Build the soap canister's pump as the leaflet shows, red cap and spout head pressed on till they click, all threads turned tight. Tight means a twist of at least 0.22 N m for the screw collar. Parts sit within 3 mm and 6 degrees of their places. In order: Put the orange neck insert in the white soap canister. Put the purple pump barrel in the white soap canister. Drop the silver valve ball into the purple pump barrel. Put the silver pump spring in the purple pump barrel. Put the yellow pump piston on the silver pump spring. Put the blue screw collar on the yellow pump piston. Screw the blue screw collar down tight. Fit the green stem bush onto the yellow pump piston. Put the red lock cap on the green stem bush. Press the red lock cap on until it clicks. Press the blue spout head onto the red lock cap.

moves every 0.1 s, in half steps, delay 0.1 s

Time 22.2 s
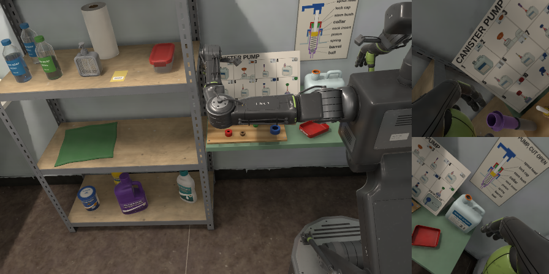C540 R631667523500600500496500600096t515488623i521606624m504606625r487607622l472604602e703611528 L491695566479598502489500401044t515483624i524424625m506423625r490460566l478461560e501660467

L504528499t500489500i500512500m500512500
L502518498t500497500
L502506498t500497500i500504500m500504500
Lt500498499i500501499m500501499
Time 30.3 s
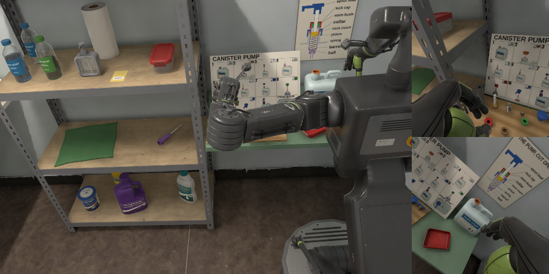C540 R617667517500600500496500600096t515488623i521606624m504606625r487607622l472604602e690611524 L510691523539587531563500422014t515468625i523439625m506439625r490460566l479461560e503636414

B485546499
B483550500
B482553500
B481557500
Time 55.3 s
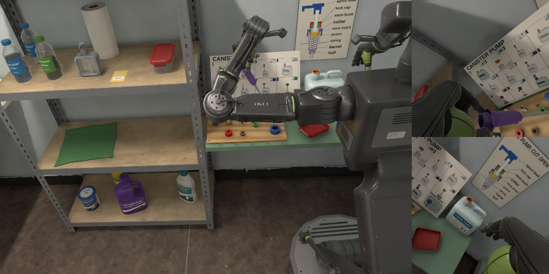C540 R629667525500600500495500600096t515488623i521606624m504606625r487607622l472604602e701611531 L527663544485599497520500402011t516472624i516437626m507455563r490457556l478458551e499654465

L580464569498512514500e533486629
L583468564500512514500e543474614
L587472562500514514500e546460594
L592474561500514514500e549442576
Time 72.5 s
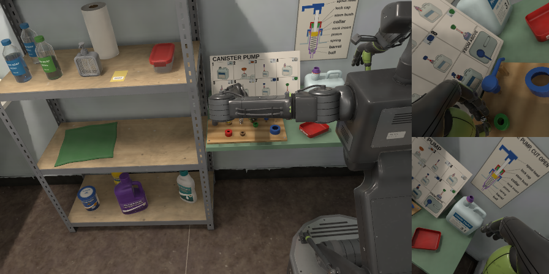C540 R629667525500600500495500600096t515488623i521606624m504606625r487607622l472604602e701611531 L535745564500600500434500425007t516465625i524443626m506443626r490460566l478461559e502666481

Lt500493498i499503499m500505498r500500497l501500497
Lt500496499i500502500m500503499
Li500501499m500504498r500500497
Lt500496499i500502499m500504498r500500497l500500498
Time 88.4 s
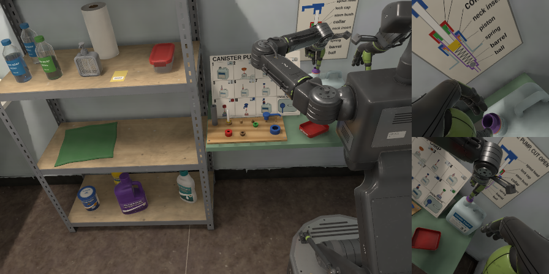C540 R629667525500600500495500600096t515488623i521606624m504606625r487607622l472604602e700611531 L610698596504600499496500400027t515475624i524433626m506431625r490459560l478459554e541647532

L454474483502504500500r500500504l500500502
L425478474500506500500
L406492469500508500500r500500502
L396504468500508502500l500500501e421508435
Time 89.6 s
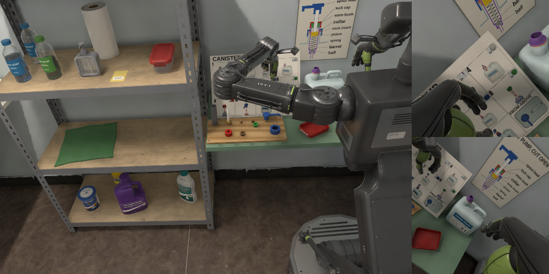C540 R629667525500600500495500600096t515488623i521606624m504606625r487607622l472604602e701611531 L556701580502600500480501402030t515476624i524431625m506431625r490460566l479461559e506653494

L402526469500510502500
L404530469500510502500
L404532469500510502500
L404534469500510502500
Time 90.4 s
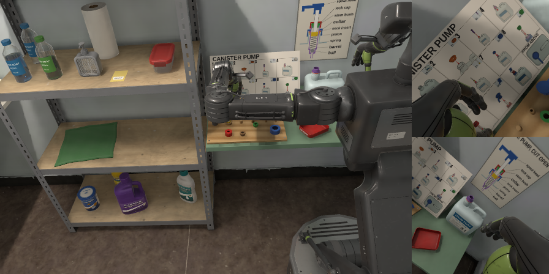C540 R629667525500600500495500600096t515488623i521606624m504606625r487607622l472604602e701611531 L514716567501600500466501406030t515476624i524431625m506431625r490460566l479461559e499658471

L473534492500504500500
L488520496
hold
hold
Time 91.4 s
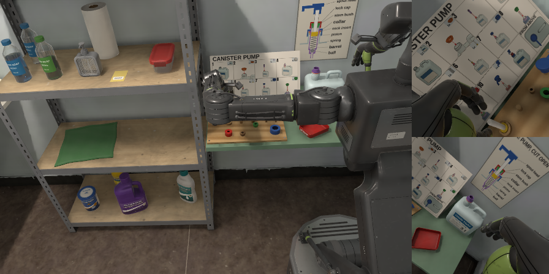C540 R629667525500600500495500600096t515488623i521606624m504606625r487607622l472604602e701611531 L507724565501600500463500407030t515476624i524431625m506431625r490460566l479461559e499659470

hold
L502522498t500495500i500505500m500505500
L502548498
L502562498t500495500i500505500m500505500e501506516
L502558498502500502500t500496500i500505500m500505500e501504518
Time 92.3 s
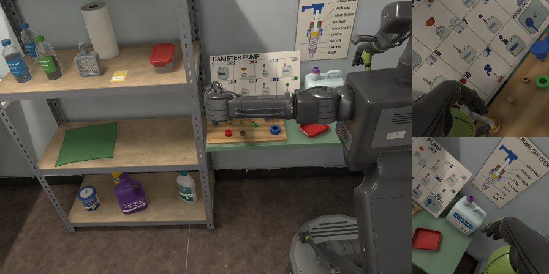C540 R629667525500600500495500600096t515488623i521606624m504606625r487607622l472604602e701611531 L507738565500600501463500407012t515467624i524440626m506440625r490460566l479461559e500661474

Lt500496500i500506500m500506500
L500496500t500495500i500506500m500506500
Lt500497499i499502499m500502499r500500499
Lt500492497i499502498m500503497r500500497l500500498
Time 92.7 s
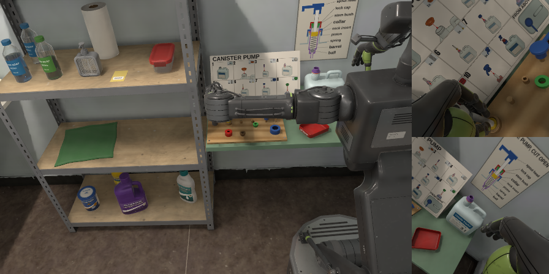C540 R629667525500600500495500600096t515488623i521606624m504606625r487607622l472604602e701611531 L507738565500600500463500407004t515465625i524447626m506444627r490460566l479461559e500661474

Lt501489496i499502498m499504497l501500497
Lt501492498i500501499m499504498r500500497
L504492499t500494498i499502499r500500497l501499497
L504472499t500495498m500505497r500500497
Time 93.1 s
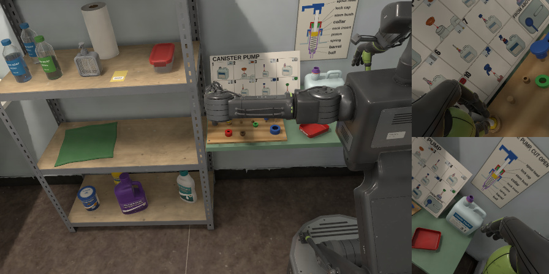C540 R629667525500600500495500600096t515488623i521606624m504606625r487607622l472604602e701611531 L506738565500600500463500407002t516463624i524447625m506444626r490460563l479461557e500661474

L506448499r500500497l500500498
L527434506498498498500r500500497l500500498
L552430516496494497500
L573432524494492497500
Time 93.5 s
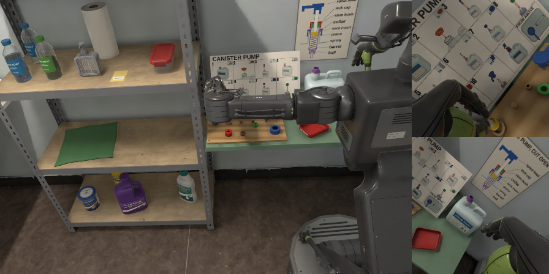C540 R629667525500600500495500600096t515488623i521606624m504606625r487607622l472604602e701611531 L509730566501600500464500407002t516463624i523447625m506444625r490460560l479460554e500659472

L587436528494492497500t499493498r500499498l500499498
L591440528495492495500t499492498i500503499
L593442529495492495500t499491497m500505498
L593444529495490495500r500499499l500499499e514482551
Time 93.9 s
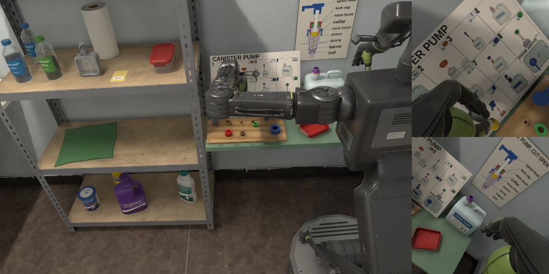C540 R629667525500600500495500600096t515488623i521606624m504606625r487607622l472604602e701611531 L526716571503600496469497405002t515463624i523447625m506444625r490460558l479459552e500658477

L595446529493490495500t499493498e517478557
L597448529493490495500t499495498i499502499r499499499e521478562
L597452529495490495500i499501500m500505498r499498499e525480563
L595450529495490493500
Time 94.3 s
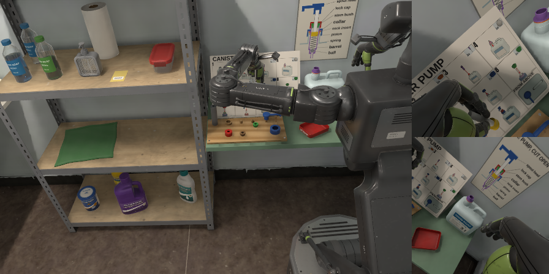C540 R629667525500600500495500600096t515488623i521606624m504606625r487607622l472604602e701611531 L546705578507599492476494403002t515463624i524447625m506444625r490459557l478458551e504654490

L597454529493490493500
L599454530495490493500
L599456530495490495500
L599458530495490495500e554468567
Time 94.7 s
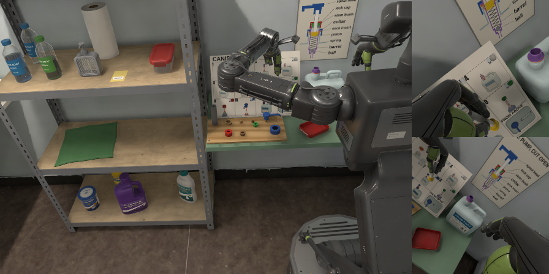C540 R629667525500600500495500600096t515488623i521606624m504606625r487607622l472604602e700611531 L567695585513599488483490402003t515463624i523447625m507444625r490457556l478458551e511649504

L600460532497490493500
L600462532497490493500
L601468530497492495500
L595476527497492495500
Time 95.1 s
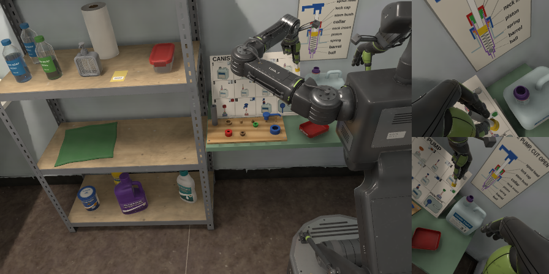C540 R629667525500600500495500600096t515488623i521606624m504606625r487607622l472604602e700611531 L588687592518597486490487401003t515463624i523447625m507444625r490457556l478458551e524643519

L587486526497494495500e566484545
L566504518499494496500
L541514510500496498500
L518514503
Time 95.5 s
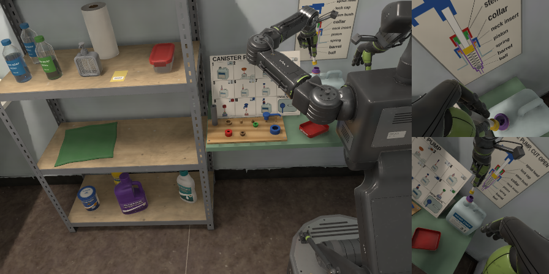C540 R629667525500600500495500600096t515488623i521606624m504606625r487607622l472604602e700611531 L606685597521596484495485401003t515463624i523447625m507444625r490457556l478458551e538640528

hold
L500498498
hold
hold
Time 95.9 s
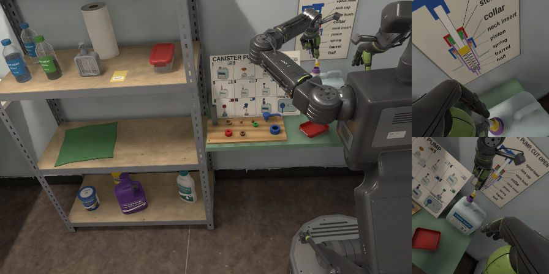C540 R629667525500600500495500600096t515488623i521606624m504606625r487607622l472604602e700611531 L609687598522596484495485401003t515463624i523447625m507444625r490457556l478458551e539641529

L502502498
L500506500502500500500
L500508500504498501500
L500506498
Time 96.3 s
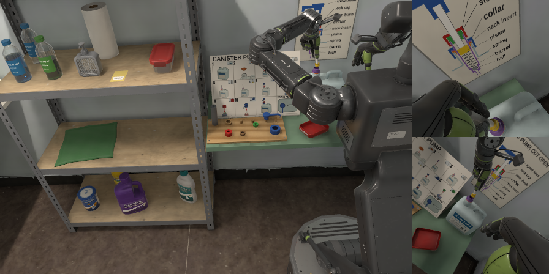C540 R629667525500600500495500600096t515488623i521606624m504606625r487607622l472604602e700611531 L609688598522597485495486401003t515463624i523447625m507444625r490457556l478458551e539642530

L501508496502500500500
L500508498
L500506500
L498502502t498494498i500501499m499505497
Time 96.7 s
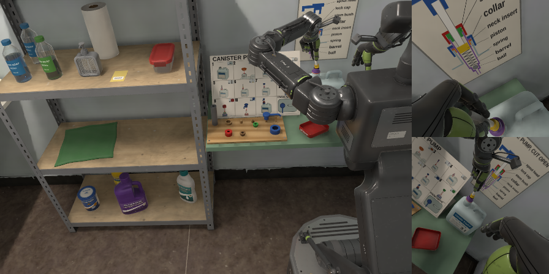C540 R629667525500600500495500600096t515488623i521606624m504606625r487607622l472604602e700611531 L608690598522597487496487401003t515463624i523447625m507444625r490457556l478458551e539643529

L498500502
L498500500
L503502496504500503500
L505502495507500507500
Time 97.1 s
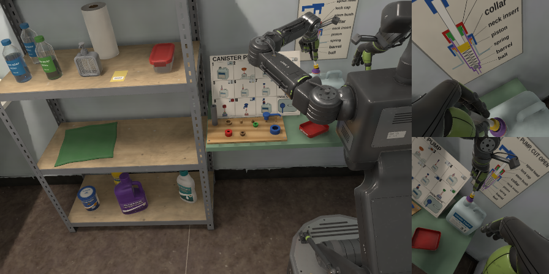C540 R629667525500600500495500600096t515488623i521606624m504606625r487607622l472604602e700611531 L608691599521597487496487401002t515463623i523447625m506444625r490457556l478458551e539643529

L509500491512500512500
L512500490514500516500
L512500488516500517500
L512502488514500516500
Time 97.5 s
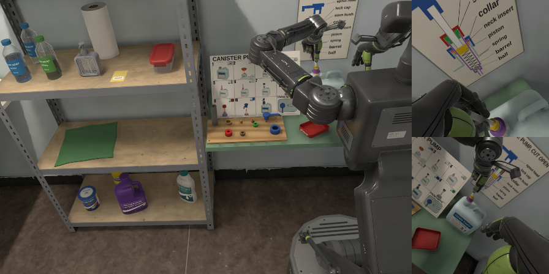C540 R629667525500600500495500600096t515488623i521606624m504606625r487607622l472604602e700611531 L609692598512599495497496400002t515463623i523447625m506444625r490457556l478458551e539641530

L512502490513500518500
L512502490514500516500
L509504491509500509500e512490504
L503508496
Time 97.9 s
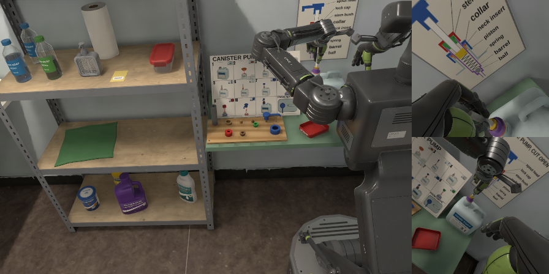C540 R629667525500600500495500600096t515488623i521606624m504606625r487607622l472604602e700611531 L611693596501600505496505400002t515463623i523447625m506444625r490457556l478458551e542639531

L500510498
L500510498t499493498m500506497
L500510498
L500510498
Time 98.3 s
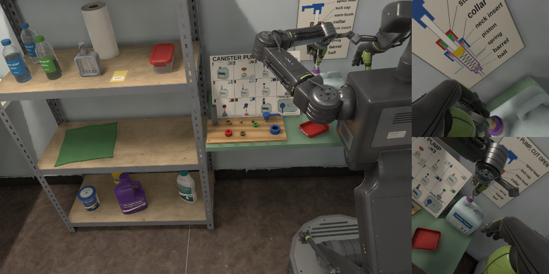C540 R629667525500600500495500600096t515488623i521606624m504606625r487607622l472604602e700611531 L611695596500600505497505400002t515463623i523447625m506444625r490457556l478458551e543639531

L500510498t499492498m500507497
L500508498i500502500
L502506498
Lt499492497
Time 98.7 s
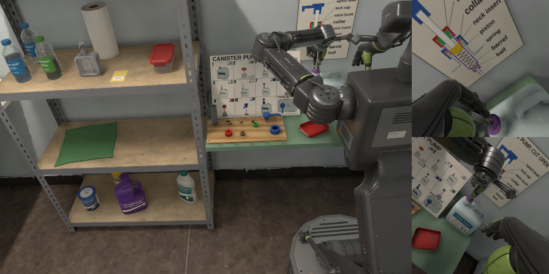C540 R629667525500600500495500600096t515488623i521606624m504606625r487607622l472604602e700611531 L611698596500600505497505400002t515463624i524447625m507444625r490457556l478458551e543641531

Lt499491497m499508496
hold
hold
hold
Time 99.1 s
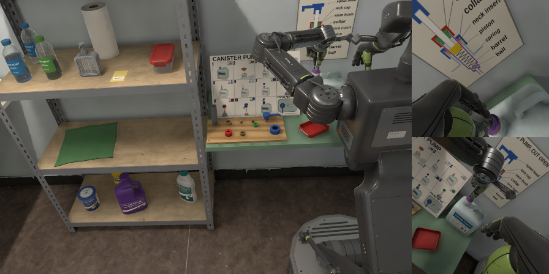C540 R629667525500600500495500600096t515488623i521606624m504606625r487607622l472604602e700610531 L611698596500600505497505400002t515463624i524447625m506444625r490457556l478458551e543641531

hold
L499498496
hold
hold
hold
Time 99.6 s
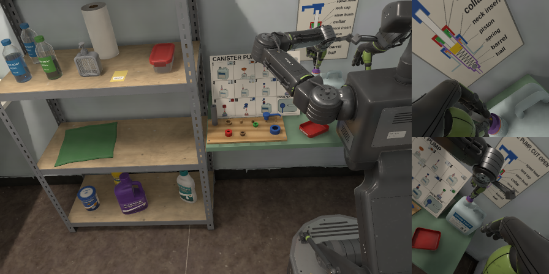C540 R629667525500600500495500600096t515488623i521606624m504606625r487607622l472604602e700610531 L611698596500600505497505400002t515463624i524447625m506444625r490457556l478458551e543641531

hold
hold
hold
hold
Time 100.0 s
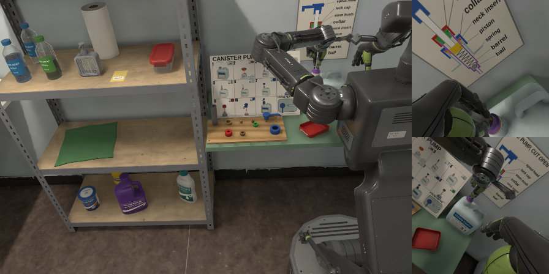C540 R629667525500600500495500600096t515488623i521606624m504606625r487607622l472604602e700611531 L611698596500600505497505400002t515463624i524447625m506444625r490457556l478458551e543641531

L500496498t500495499i500501500m500505498
Lt500499500i500501500m500501500
Lt500502500i500498500m500498500
L500496498t500503500i500496500m500496500
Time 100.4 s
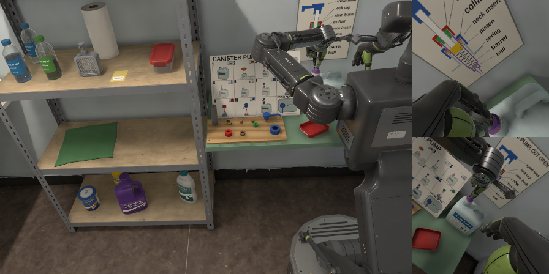C540 R629667525500600500495500600096t515488623i521606624m504606625r487607622l472604602e700611531 L611698596500600505497505400003t515464624i524447625m506443625r490457556l478458551e543641531

Lt500508500i501487501m500492500r500501501l500501501
Lt500511500i500485500m500489500r500502504
Lt500507500i500490500m500493500l501502505
Lr500501507l501501504
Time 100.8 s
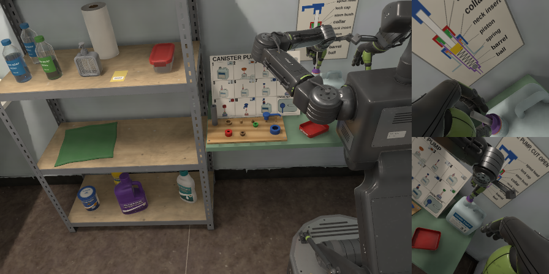C540 R629667525500600500495500600096t515488623i521606624m504606625r487607622l472604602e700611531 L611697596500600505497505400023t515472624i524434626m506434625r490459558l478459552e542641531

L502494498t500504500i500496500m500496500
L502470498t500516500i500485500m500485500r500500504l501501503
L501442496t500519500i500481500m500481500r500500502
L495426491r500500502l500501503e498462488
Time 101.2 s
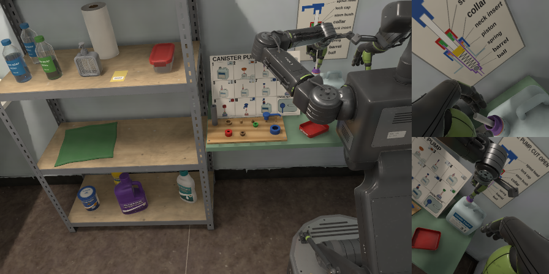C540 R629667525500600500495500600096t515488623i521606624m504606625r487607622l472604602e700611531 L611693596500600505497505400043t515482624i524424626m506424626r490459564l479461557e543640531

L486430484
L465458464500502500500
L446492445498502500500
L435524435498502500500
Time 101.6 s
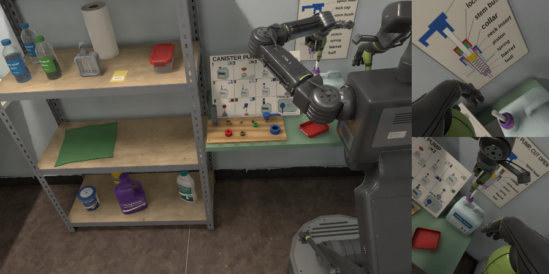C540 R629667525500600500495500600096t515488623i521606624m504606625r487607622l472604602e700611531 L606682591500600506496506400065t515493624i524413626m506413625r490460566l478462559e538633527

L432542433498502500500
L433552435498504502500e430526445
L437558436498504502500e434528441
L441560438
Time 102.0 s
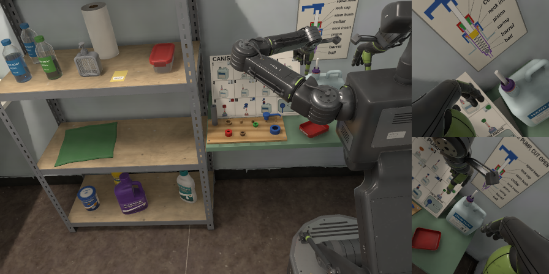C540 R629667525500600500495500600096t515488623i521606624m504606625r487607622l472604602e700611531 L591692577500600505494505400065t515493624i524413626m506413625r490460566l478462559e523638516

L441564438496502499500
L440566440
L442568442498504502500
L444570443498504502500
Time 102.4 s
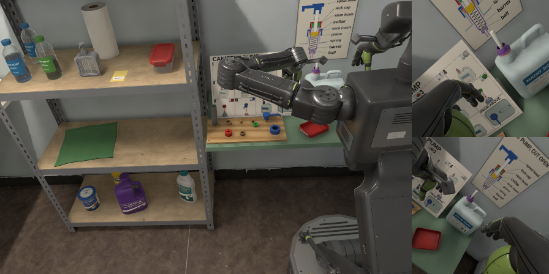C540 R629667525500600500495500600096t515488623i521606624m504606625r487607622l472604602e700611531 L578706564500600503492503400065t515493624i524413626m506413625r490460566l478462559e510647502

L448572443
L450574446498502500500
L451576450496502501500
L456574455498502502500
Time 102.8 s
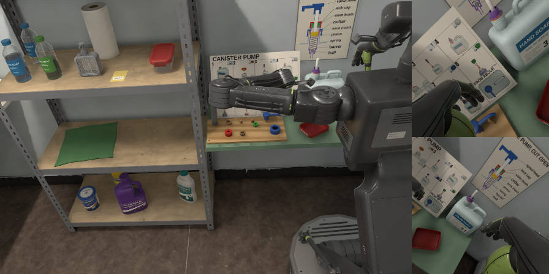C540 R629667525500600500495500600096t515488623i521606624m504606625r487607622l472604602e701611531 L566723552500600501490501401065t515493624i524413626m506413625r490460566l478462559e502656486

L463570462500502500500
L476558474498502500500
L486544486
L497522495
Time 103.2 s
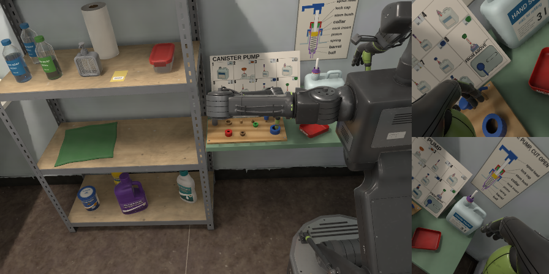C540 R629667525500600500495500600096t515488623i521606624m504606625r487607622l472604602e701611531 L559737545500600500488500401065t515493624i524413626m506413625r490460566l478462559e500660476

L500506498
hold
hold
L502518498t500492500i499506500m500506500e502500512
L502536498t500486500i499512500m500512500e503504519
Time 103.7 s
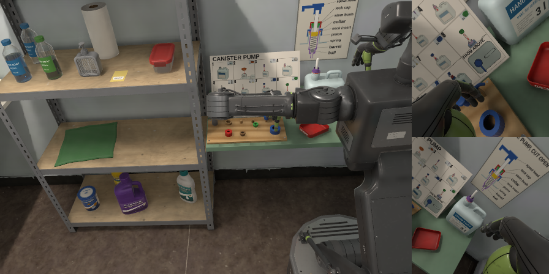C540 R629667525500600500495500600096t515488623i521606624m504606625r487607622l472604602e701611531 L558739545500600500488500401065t515493624i524413626m506413625r490460566l478462559e500661476

L502536500t500487500m500512500e503508517
L500526498t500489500i500512500m500512500e502508510
Lt501500500i500501500m500501500e501500506
L502500498t501494499i500503499m500502499r500500498l501499499
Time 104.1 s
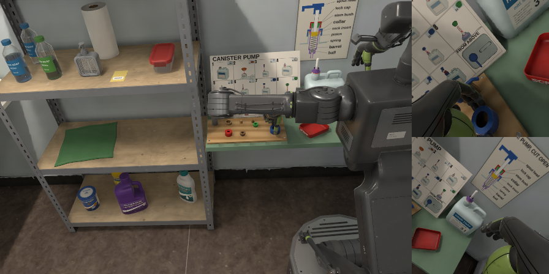C540 R629667525500600500495500600096t515488623i521606624m504606625r487607622l472604602e701611531 L558746545500600500489500401041t514481624i523425626m506425626r490460566l478462559e501662479

Lt502486497i499505499m500505498r500500497l501499498
Lt501482496i499507498m500507497l501499497
Lt501482496i499510498m500510497r500500497
Li499511498r500500497l501500498
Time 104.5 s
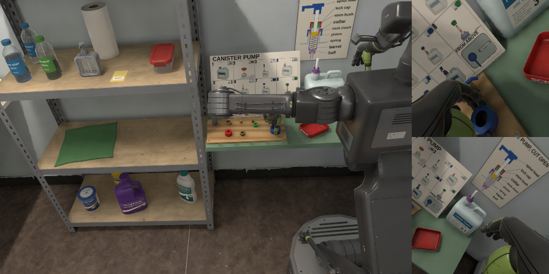C540 R629667525500600500495500600096t515488623i521606624m504606625r487607622l472604602e701611531 L558746545500600500489500401039t515480624i523425625m506425625r490459564l479461557e501662480

Ll500500498
Lm500509498r500500497l500500498
L502492500
L508470503t501482496r500499497l500499498
L514446512
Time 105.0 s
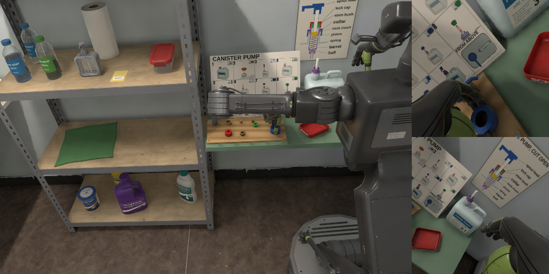C540 R629667525500600500495500600096t515488623i521606624m504606625r487607622l472604602e701611531 L558746545500600500489500401039t515480624i524426625m506426625r490460560l479460554e501662480

L530428529502498500500
L548422544r500499498l500499498
L557422551500498500500
L558422554
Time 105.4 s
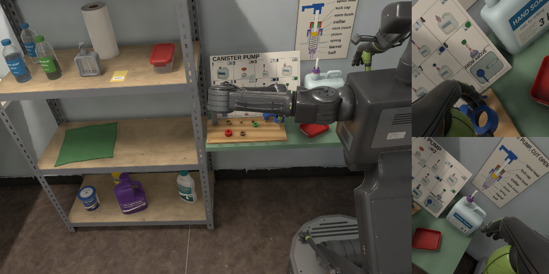C540 R629667525500600500495500600096t515488623i521606624m504606625r487607622l472604602e701611531 L564733551500600501490501401039t515480624i524426625m507426625r490459558l478459552e502658484

L558422554500498500500e533462574
L557422551500496500500r500499499
L555420549
L555420549500498500500
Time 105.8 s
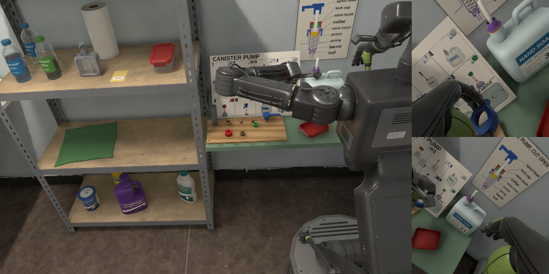C540 R629667525500600500495500600096t515488623i521606624m504606625r487607622l472604602e700611531 L576716562500600500492500400039t515480624i524426625m507426625r490458556l478459551e509651500

L557420549500498500500
L557422549500496500500e552452555
L559422552
L558424554502498500500
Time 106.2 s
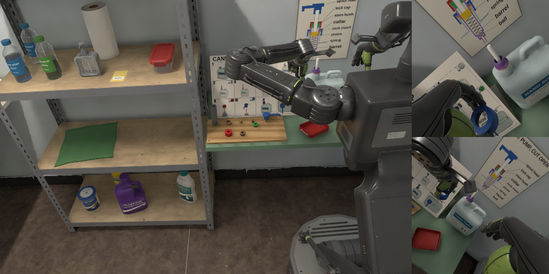C540 R629667525500600500495500600096t515488623i521606624m504606625r487607622l472604602e700611531 L588700574500600500494500400039t515480624i524426625m507426625r490457556l478459551e519642512

L560432556502498500500
L562436558502496500500
L564450559
L558466554500498500500e571482539
